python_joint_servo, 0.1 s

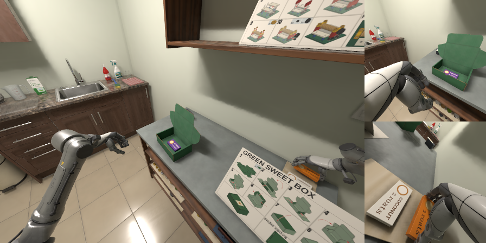R joints 28 77 -49 50 134 -45 -82, 530 -754 52, 8 -14 -99, 85 52 0, 104, tips 8 -13 132, 25 113 135, 6 111 136, -11 111 131. L joints 14 34 2 126 48 -86 43, 583 290 229, 3 -50 -86, -100 -6 0, 34, tips 14 -25 134, 24 -75 136, 7 -75 135, -12 -77 132. Torso joints 802. Base. Camera 142 -4 716, 81 -2 -59, -3 -100 0
right.servo_j([0.495, 1.349, -0.856, 0.880, 2.345, -0.786, -1.426])
right.gripper.move(0.104)
right.move_thumb(0.008, -0.013, 0.132)
right.move_index(0.025, 0.113, 0.135)
right.move_middle(0.006, 0.111, 0.136)
right.move_ring(-0.011, 0.111, 0.131)
left.servo_j([0.248, 0.589, 0.040, 2.195, 0.842, -1.503, 0.745])
left.gripper.move(0.034)
left.move_thumb(0.014, -0.025, 0.134)
left.move_index(0.024, -0.075, 0.136)
left.move_middle(0.007, -0.075, 0.135)
left.move_ring(-0.012, -0.077, 0.132)
torso.move(0.802)
base.move(0.000, 0.000, 0.000)

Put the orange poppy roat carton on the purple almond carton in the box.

right.servo_j([0.496, 1.345, -0.853, 0.874, 2.345, -0.791, -1.428])
right.gripper.move(0.094)
right.move_thumb(0.007, -0.001, 0.135)
right.move_index(0.025, 0.108, 0.136)
right.move_middle(0.006, 0.107, 0.136)
right.move_ring(-0.011, 0.109, 0.131)
left.servo_j([0.248, 0.588, 0.039, 2.194, 0.841, -1.502, 0.745])
left.move_thumb(0.015, -0.025, 0.134)
left.move_index(0.024, -0.076, 0.135)
